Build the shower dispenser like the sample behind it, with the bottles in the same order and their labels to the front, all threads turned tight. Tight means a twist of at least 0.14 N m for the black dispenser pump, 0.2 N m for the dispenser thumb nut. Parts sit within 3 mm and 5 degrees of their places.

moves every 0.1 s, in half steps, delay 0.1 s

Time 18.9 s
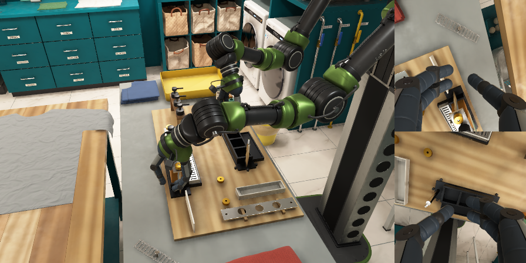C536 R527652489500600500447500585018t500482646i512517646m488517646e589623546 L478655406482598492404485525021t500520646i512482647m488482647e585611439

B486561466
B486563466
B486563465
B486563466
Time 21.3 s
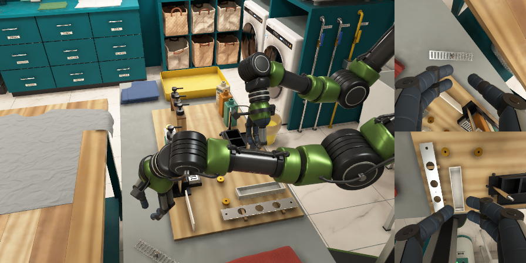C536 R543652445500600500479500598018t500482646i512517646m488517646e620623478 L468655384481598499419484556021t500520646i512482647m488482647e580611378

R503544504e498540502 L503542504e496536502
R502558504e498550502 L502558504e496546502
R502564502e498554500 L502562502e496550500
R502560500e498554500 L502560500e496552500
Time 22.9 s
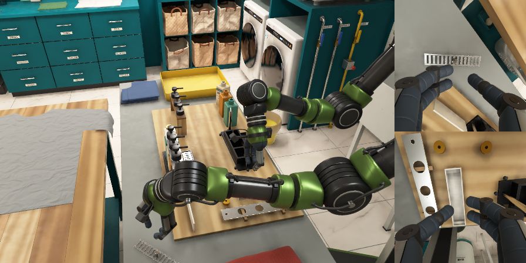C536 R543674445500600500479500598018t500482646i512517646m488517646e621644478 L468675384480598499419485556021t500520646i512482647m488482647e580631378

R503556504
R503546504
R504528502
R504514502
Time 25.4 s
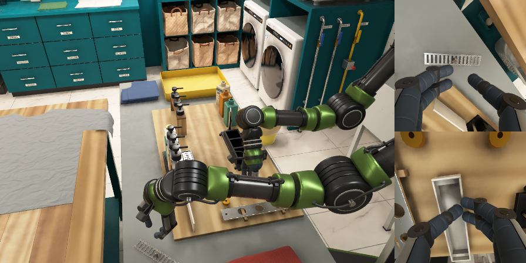C536 R542697448499600500479500598000t500496645i512510646m488510645e624646480 L468675384480598499419485556021t500520646i512482647m488482647e579631378

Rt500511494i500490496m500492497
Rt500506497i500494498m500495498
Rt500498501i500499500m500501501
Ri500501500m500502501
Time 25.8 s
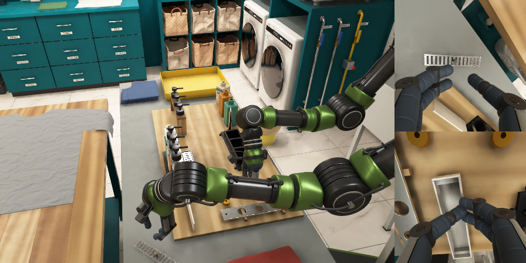C536 R543696447500600500479500598000t500500643i512507646m488508645e625646480 L468675384480598499419484556021t500520646i512482647m488482647e580631378

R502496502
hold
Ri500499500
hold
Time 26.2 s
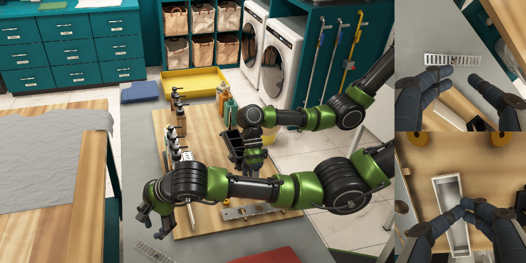C536 R543696447500600500479500598000t500499644i512508646m488510646e625646480 L468675384481598499419485556021t500520646i512482647m488482647e580631378

R502486500t500498501i500499500m500501500
R502462500t500492501i500503500m500503500
R502444500t500486502i500507501m500506501
R502436502t500486501i500508501m500506501
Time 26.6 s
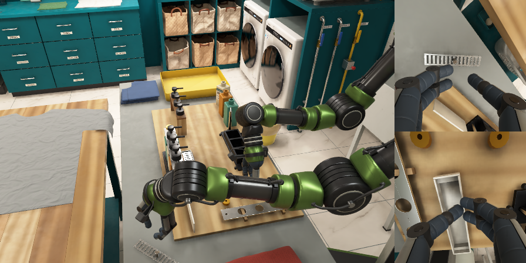C536 R542693447499600499479500598000t500494645i512509646m488511646e624646480 L468675384481598499419485556021t500520646i512482647m488482647e580631378

R504446502
R504464502
Ri500502500
hold
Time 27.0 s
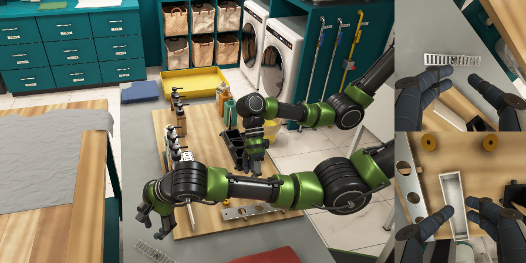C536 R543685447500600500479500598017t500482645i512516647m488516647e623645480 L468675384481598499419485556021t500520646i512482647m488482647e580631378

hold
hold
R503514504500496500500
R505532507500494500500
R507550509500492500500
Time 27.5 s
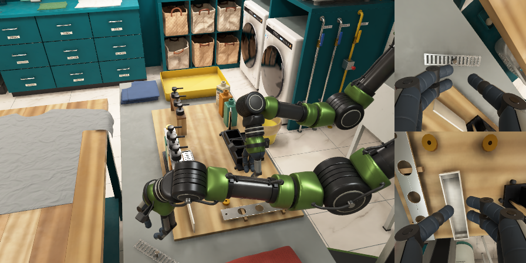C536 R543686447500600500478500598018t500482645i512517647m488516647e623645480 L468675384480598499419485556021t500520646i512482647m488482647e580631378

R507560511500492498500
R505560509
R503556504500496500500t500504500i500495500m500495500
R504546502t500505500i500494500
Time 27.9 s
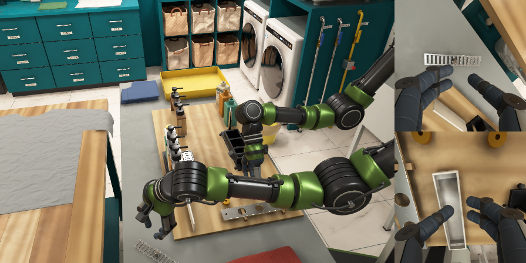C536 R543694448501600500475500597018t500482645i512517647m488516647e624646480 L468675384480598499419485556021t500520646i512482647m488482647e580631378

R504536502t500505500i500494500m500494500
R504522502t500505500i500494500m500494500
Rt500505500i500494500m500494500
Rt500505500i500494500m500494500
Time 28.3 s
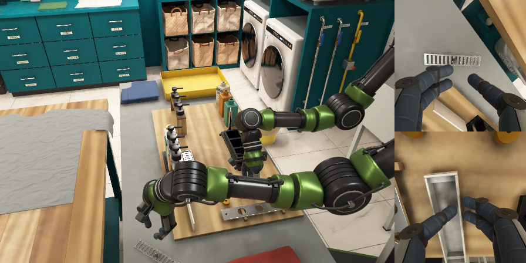C536 R543700448501600500474500596006t500488645i512511647m488510647e624646480 L468675384481598499419485556021t500520646i512482647m488482647e580631378

Rt500503500i500495500
Rt500504498i500496498m500496498
Rt500509495i500493496m500493496
Rt500513493i500491495m500490495
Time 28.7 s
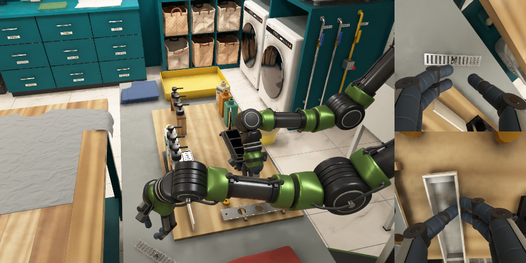C536 R543701449500600500474500597000t500491645i512507647m488507647e624646480 L468675384481598499419485556021t500520646i512482647m488482647e580631378

R502496500t500512494
R502486500i500490496
R504476500
R502470502
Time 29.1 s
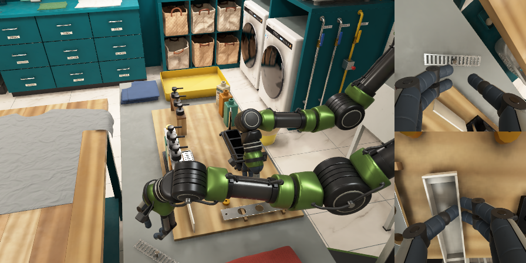C536 R543700449500600500474500597000t500491645i512507647m488506647e624646480 L468675384481598499419485556021t500520646i512482647m488482647e580631378

R504472502
R502480502
hold
R502494500
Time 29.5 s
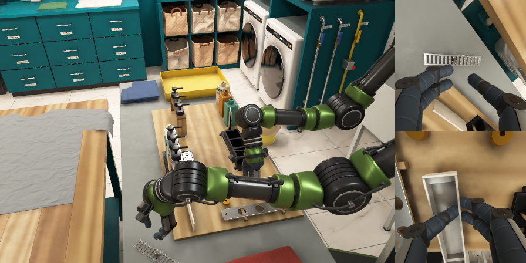C536 R543696449500600500474500597000t500491645i512506647m488506647e624646480 L468675384481598499419485556021t500520646i512482647m488482647e580631378

hold
hold
hold
R516476504500502500500
R529454508500508500500
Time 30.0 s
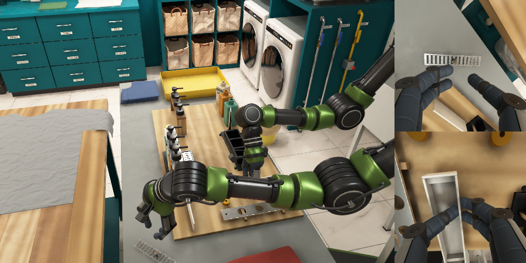C536 R543696448500600500474500597000t500491645i512506647m488506647e624646480 L468675384481598499419485556021t500520646i512482647m488482647e580631378

R546426520500518500500
R558410533500528500500
R562410550502538498500
R561420560502546498500
